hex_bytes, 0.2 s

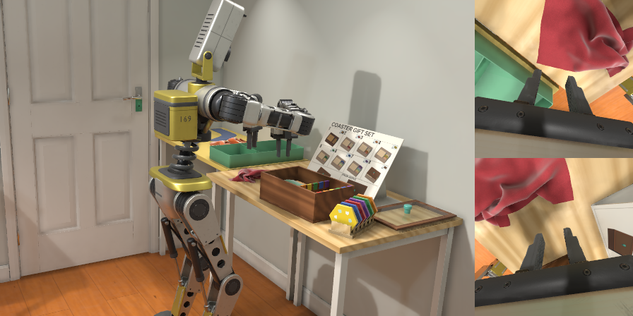R 220 559 2274, 0 100 0, 96 0 27, 32. L 88 563 2430, -1 100 -1, -48 -1 -87, 40. Base. Camera 686, 1 25 97, 100 -4 0

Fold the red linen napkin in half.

89486D9417FD8037CBB5E7E57F0942800800800A2E800800800
